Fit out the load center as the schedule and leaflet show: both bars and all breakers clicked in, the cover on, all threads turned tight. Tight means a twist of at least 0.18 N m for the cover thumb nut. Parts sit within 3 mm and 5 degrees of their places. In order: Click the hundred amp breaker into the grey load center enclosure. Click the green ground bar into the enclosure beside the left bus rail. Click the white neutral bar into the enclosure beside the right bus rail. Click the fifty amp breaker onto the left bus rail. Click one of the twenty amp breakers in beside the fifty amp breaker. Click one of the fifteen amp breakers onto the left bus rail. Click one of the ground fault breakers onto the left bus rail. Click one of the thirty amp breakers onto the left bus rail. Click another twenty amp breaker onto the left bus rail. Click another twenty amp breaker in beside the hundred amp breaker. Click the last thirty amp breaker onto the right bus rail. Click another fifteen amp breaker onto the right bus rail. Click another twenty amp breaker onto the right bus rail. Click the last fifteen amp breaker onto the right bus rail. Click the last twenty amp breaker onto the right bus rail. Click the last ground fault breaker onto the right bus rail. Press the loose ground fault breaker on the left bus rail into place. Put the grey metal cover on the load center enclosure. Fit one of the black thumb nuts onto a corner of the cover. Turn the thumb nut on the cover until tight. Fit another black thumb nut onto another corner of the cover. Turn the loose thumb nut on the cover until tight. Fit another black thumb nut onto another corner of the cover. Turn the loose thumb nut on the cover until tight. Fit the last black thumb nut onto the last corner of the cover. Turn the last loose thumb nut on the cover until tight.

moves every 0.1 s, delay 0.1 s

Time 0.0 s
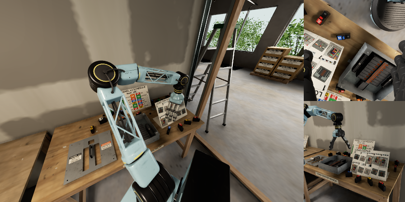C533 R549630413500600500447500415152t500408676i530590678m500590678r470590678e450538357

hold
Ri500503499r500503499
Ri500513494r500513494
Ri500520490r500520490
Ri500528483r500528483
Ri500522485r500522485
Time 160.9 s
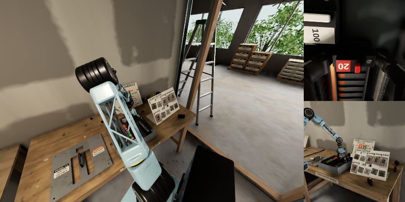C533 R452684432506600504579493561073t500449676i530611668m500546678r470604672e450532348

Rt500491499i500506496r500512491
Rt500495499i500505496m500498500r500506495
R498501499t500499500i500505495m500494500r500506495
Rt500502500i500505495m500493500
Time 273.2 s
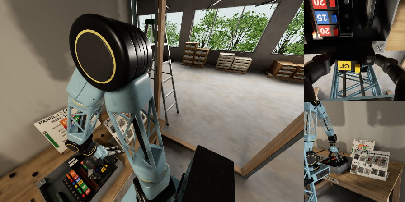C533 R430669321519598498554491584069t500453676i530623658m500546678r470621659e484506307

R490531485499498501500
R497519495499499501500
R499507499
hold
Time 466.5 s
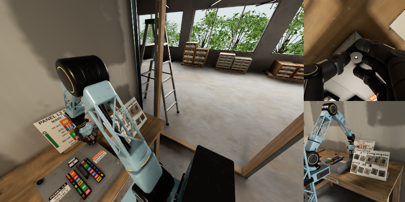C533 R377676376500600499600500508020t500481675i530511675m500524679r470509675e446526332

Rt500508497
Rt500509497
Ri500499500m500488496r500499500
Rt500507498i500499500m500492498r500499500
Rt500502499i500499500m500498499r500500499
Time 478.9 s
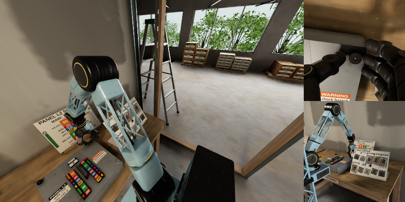C533 R377676376500600500537500593031t500472675i530527679m500526678r470527678e453527341

R501500501499449500500
R500501500499450500500
R500501500499450500500e514507521
R501500500499449500500
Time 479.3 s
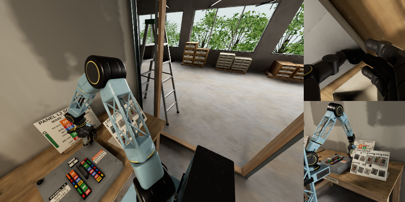C533 R377676376501600500466500594032t500471675i530527679m500526678r470527678e458529349

R501500500499449500500
R500500500500459501500
R500500500500478500500
R500500500500493500500
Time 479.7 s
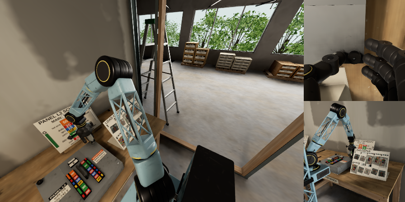C533 R378676376500600500417500556032t500471675i530527679m500526678r470527678e463531356

hold
hold
Rt500502500i500496499m500498500r500497500
R500500500500501500500t500505500i500494499m500494500r500495500
Rt500509500m500496500
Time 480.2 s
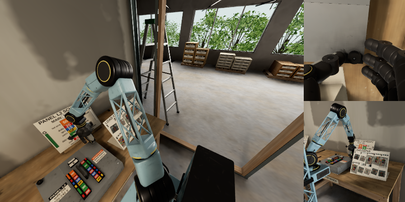C533 R377676376500600500416500554031t500472675i530526678m500526678r470527678e463532357

R501500500500501500500t500504500i500495500m500496500r500495500
R500500500500502500500t500500501i500496500m500496500r500495500
R500500500500506500500t500498500i500496500m500501500r500495500
R500500500500520500500t500507498i500498499m500497499r500498499e497498495
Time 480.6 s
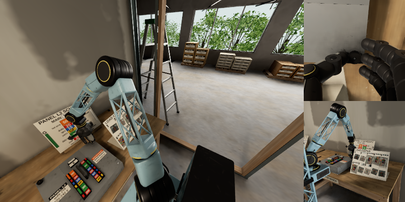C533 R378676376500600500417500555022t500476676i530520678m500522678r470521678e463531357

R500500500500532500500t500515495i500496498m500494498r500495498
R500499499500527500500t500521492i500493497m500490497r500493497
R499499500500514500500t500518493m500490497
Rt500517493i500494498m500487496r500495498
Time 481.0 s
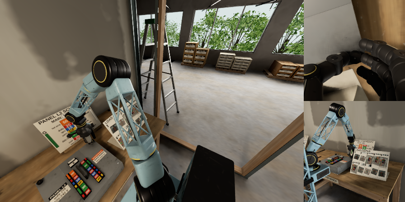C533 R378676376501600500439501579019t500480675i530515676m500522678r470515676e461530354

Rm500485495r500497499
Ri500498500
hold
Rt500519492i500498500m500483495r500498500
Rt500522490i500497499m500482494r500496499
R498499501500504500500t500523490i500496499m500481494
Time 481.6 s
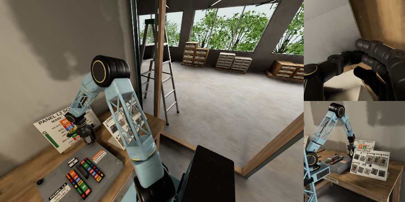C533 R378676376501600500442501581018t500481675i530509675m500523678r470510675e461530353

R498499501500522500500r500496499
R497499501501541500500m500479493r500498499
R497499502501552500500e488494482
R497500502501554500500
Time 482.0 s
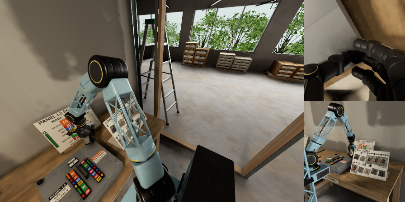C533 R378676376501600499467501594019t500482675i530506674m500524679r470505674e458529350

R501501503500553500500i500498500m500476492r500499500
R503501503501552500500
R502502503501552499500t500518492m500475491
R501502503501552499500e488498484
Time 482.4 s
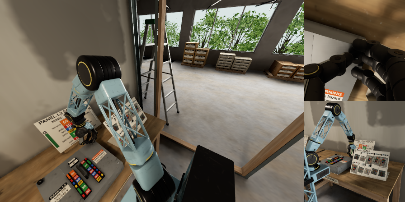C533 R377676376500600499539501592016t500486673i530504674m500525679r470505673e454527343

R503504500500552499500t500516493m500480493r500499500
R503504500500551499500
R502505500500544499500t500516493i500499500r500498500
R501506500501534499500i500498499m500481494
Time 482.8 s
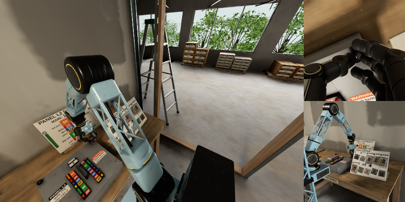C533 R376675377500600499590501544007t500491672i530504674m500522679r470504673e449526336

R502506500501525499500
R502507499500519499500t500513494i500500501m500482495
R502507498499512499500t500510496i500503502m500484496r500502502
Rt500506497i500505502m500486497r500504502
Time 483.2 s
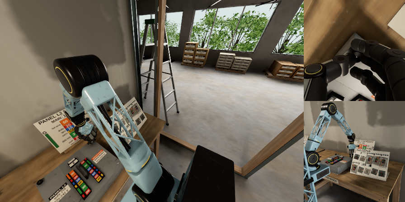C533 R377675377500600500600500506006t500492672i530502673m500521678r470502673e447525331

Rt500503499i500505502m500489498r500506503
R501507498500500500500
Rt500505498r500502500
Rt500506498m500490497
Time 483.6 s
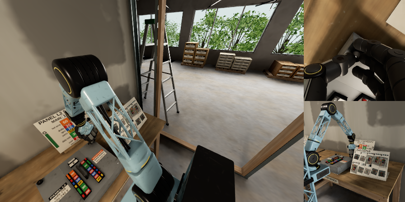C533 R377674377500600500600500501005t500491673i530507676m500519678r470508676e446525331

Rt500502499i500503500m500492498r500503500
Rt500492501i500511501m500500499r500511502
Rt500482503i500517502m500507500r500518503
Rt500480503i500517502m500509500r500517502
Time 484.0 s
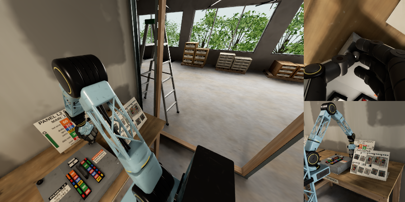C533 R377675377500600500600500501006t500489672i530514676m500519678r470514677e446525331

Rt500477504i500511501m500510501r500511501
Rt500482503m500507500
Rt500494501m500502500
Rt500501500m500499500
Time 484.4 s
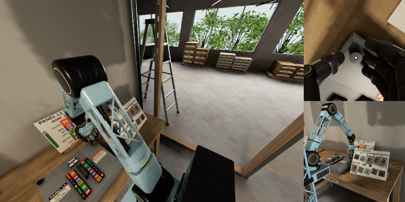C533 R377676376500600500600500501038t500467676i530527678m500529678r470527678e446526331

hold
hold
R500500500500499500500
hold
hold
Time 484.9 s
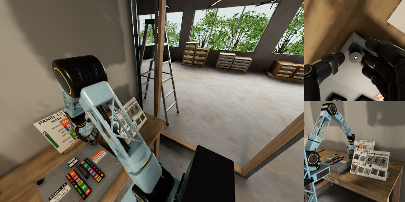C533 R377676376500600500600500502035t500470676i530528678m500527678r470528678e446526331

R500498500t500499500i500501500m500501500r500501500
R500494500
R500483500
R500472500e515490494
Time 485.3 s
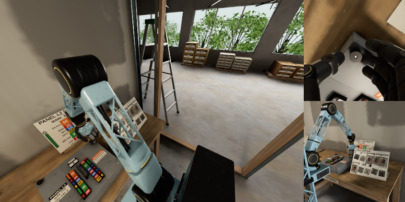C533 R377675376500600500600500502036t500469676i530528678m500528678r470528678e446525331

R500467500
R501471500
R500482501
hold
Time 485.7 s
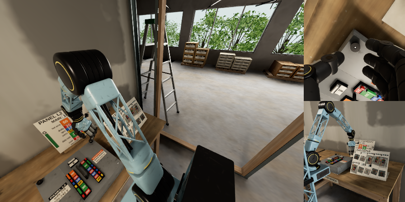C533 R377662376500600500600500503036t500469676i530529678m500528678r470529678e452521327

hold
hold
Ri500501500m500501500r500501500
Rt500492504i500513503m500509503r500514503
Rt500471506i500545504m500529505r500545503
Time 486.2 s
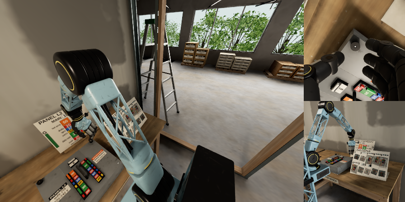C533 R377662377500600500600500502036t500469676i530529678m500528678r470529678e453521327

Rt500451503i500576491m500546503r500576490
Rt500447497i500572482m500547498r500572482
Rt500464495i500546481m500536494r500547481
Ri500520488m500520495r500521487
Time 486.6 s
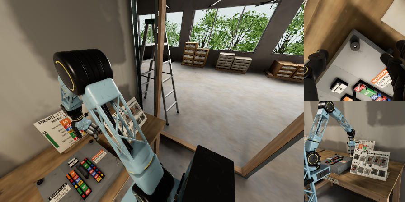C533 R377662377500600500600500502119t500428682i530597675m500571683r470597675e453521327

Rt500490496i500513491r500514490
Ri500510492
R500498501t500498499i500507494m500498500
R497490507t500504499m500494500
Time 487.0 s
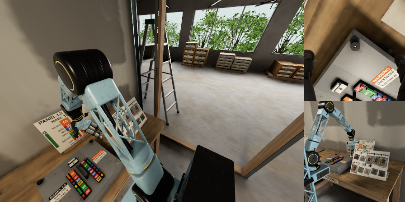C533 R377662377500600500600500502152t500409676i530622659m500590678r470622659e453521327

R493481517501499500500t500508500m500491500r500501499
R487478534502499500500t500510500m500490500
R482479548503498500500t500510500m500490500
R478480556504497500500t500509500m500490500
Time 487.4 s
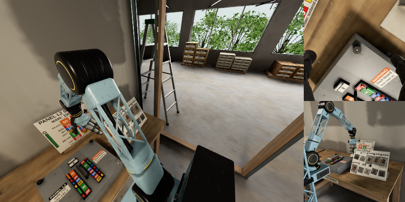C533 R374655384500600501600500503142t500416676i530620661m500581678r470624657e453521328

R479480558505497500500t500507500m500490500
R483479558505497501500t500506499m500489499
R487480559506497501500t500506499m500489499e493515523
R493479560506496501500t500507500m500489500
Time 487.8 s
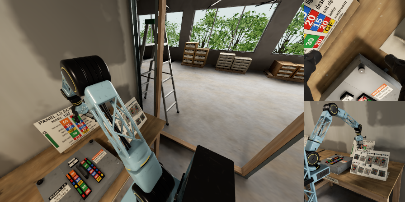C533 R366647407500600507600499507119t500425676i530620661m500568678r470624657e447527337

R499479560507496501500t500508500m500489501
R505479560507496502500t500509500m500489501
R510480559507496502500t500509500m500488500
R516483559507496501500t500509500m500489500
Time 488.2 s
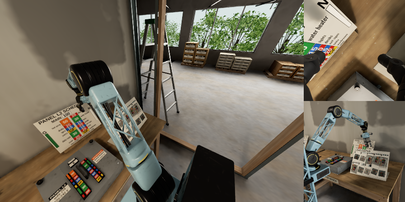C533 R365638432499599515599499513098t500433676i530620661m500555678r470624657e446533346

R518489559507496501500t500509500m500489500
R516503559507496502500t500509500m500489500e506514526
R512517558507496502500t500509500m500488500
R507532553507496502500t500509500m500488500
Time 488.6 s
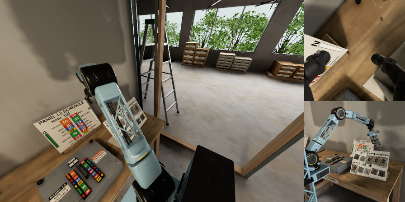C533 R371634456496597523598499519075t500443676i530620661m500542678r470625657e447538355

R502542547507496502500t500510500m500494500
R499550541507496502500t500511500m500495500
R497554537507496502500t500512500m500497500
R495557532506497502500t500512500
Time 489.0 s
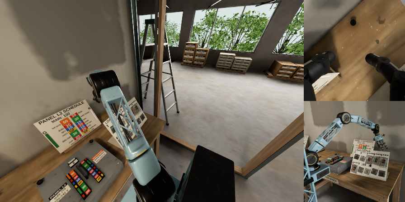C533 R373649477493595531597499525055t500453676i530620661m500532678r470625657e445550367

R493557529506497502500t500512500e491535523
R493558527506497502500t500503499i500504496m500494498r500499501e492536522
R493556524505497502500t500510497i500501499m500482494r500495505
R493546518504498502500t500503500i500505496m500501500r500501500
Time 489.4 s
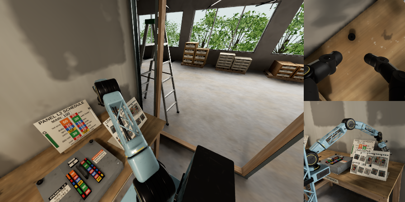C533 R371672490490592537596499529039t500465676i530620661m500528678r470624657e441565377

R494534513t500505499i500505496m500498500r500499500
R497518506t500500501m500510503r500502498
Ri500503497r500503497
R500500499i500502498
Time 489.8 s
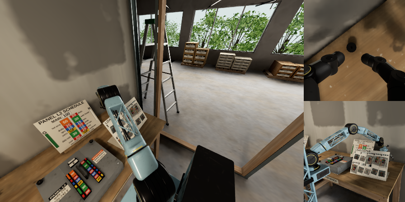C533 R369687496488591539595500531031t500470675i530623659m500524677r470621661e438576382

hold
R499503500
R496511502
R494521505
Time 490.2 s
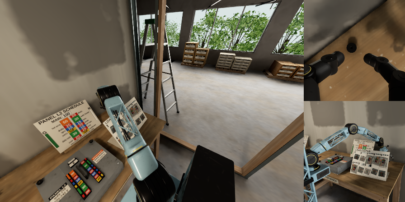C533 R369687496487591540595500531036t500469676i530625657m500528678r470622659e438576382

R493527507
R494524508
R496518507501500501500
R498513505
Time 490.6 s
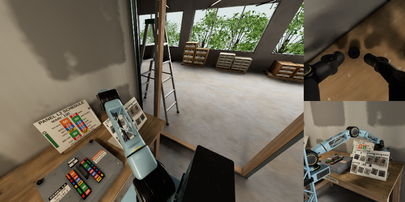C533 R366696498488591540595500531036t500469676i530625657m500528678r470623659e436585385

R499506503
R500504501
hold
hold
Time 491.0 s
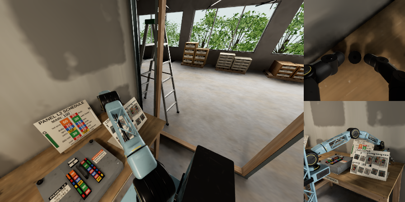C533 R365699500486591540595501531035t500469675i530625657m500528678r470623659e435588386

R500502500t500501500m500499500r500502498
R499500500t500504500m500495500
Rt500508500m500492500
R500500500t500510500m500490500
Rt500507498i500497502m500488496r500501499
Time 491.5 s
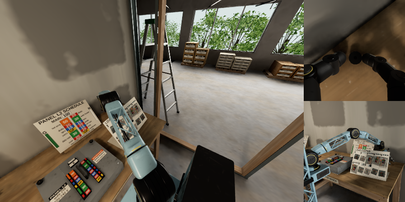C533 R365699500487591540595500531026t500474675i530625657m500523678r470622660e435588386

Rt500515495i500493506m500476490r500498501
Rt500516494i500493506m500475489r500494505
Rt500510497i500492506m500486495r500492506
Rt500509497i500507494m500488496r500505496
